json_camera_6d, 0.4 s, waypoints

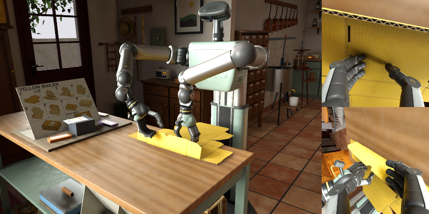R -24 107 1256, 67 74 -7, -65 63 43, 50, tips 0 -35 145, 23 33 147, 0 33 147, -23 32 146. L 124 169 1291, 2 97 25, -81 -13 58, 45, tips 0 32 145, 23 -30 146, 0 -30 146, -23 -32 146. Base. Camera 510, -3 -97 -25
{"right": {"position": [-0.024, 0.107, 1.256], "rotation": [-0.356, 0.243, -0.902, -0.648, 0.631, 0.426], "gripper": 0.050, "thumb": [0.000, -0.035, 0.145], "index": [0.023, 0.033, 0.147], "middle": [0.000, 0.033, 0.147], "ring": [-0.023, 0.032, 0.146]}, "left": {"position": [0.124, 0.169, 1.291], "rotation": [-0.591, 0.217, -0.777, -0.806, -0.131, 0.577], "gripper": 0.045, "thumb": [0.000, 0.032, 0.145], "index": [0.023, -0.030, 0.146], "middle": [0.000, -0.030, 0.146], "ring": [-0.023, -0.032, 0.146]}, "base": [0.000, 0.000, 0.000]}

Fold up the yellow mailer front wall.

{"right": {"position": [-0.042, 0.079, 1.249], "rotation": [-0.345, 0.256, -0.903, -0.642, 0.638, 0.426], "gripper": 0.049, "thumb": [0.000, -0.034, 0.145], "index": [0.023, 0.033, 0.147], "middle": [0.000, 0.033, 0.147], "ring": [-0.023, 0.025, 0.145]}, "left": {"position": [0.125, 0.181, 1.291], "rotation": [-0.585, 0.216, -0.782, -0.810, -0.133, 0.571], "gripper": 0.047, "thumb": [0.000, 0.033, 0.145], "index": [0.023, -0.036, 0.148], "middle": [0.000, -0.032, 0.148], "ring": [-0.023, -0.030, 0.148]}, "base": [0.000, 0.000, 0.000]}
